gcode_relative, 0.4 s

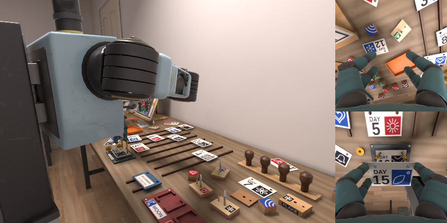R 232 159 93, 0 0 -100, -20 -98 0, 85, tips 19 -50 131, 19 51 131, -19 51 131, -19 -51 131. L 542 397 128, 0 0 -100, -57 -82 0, 58, tips 19 37 131, 19 -37 131, -19 -37 131, -19 37 131. Base. Camera -128 -549 357, 66 72 -22, 73 -68 -4

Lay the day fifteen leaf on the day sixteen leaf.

T1 G91 G1 X4.0 Y-0.2 Z-3.2 A0.0 B0.0 C0.0 S70.4
T2 G91 G1 X0.0 Y0.0 Z0.0 A0.0 B0.0 C0.0 S58.4
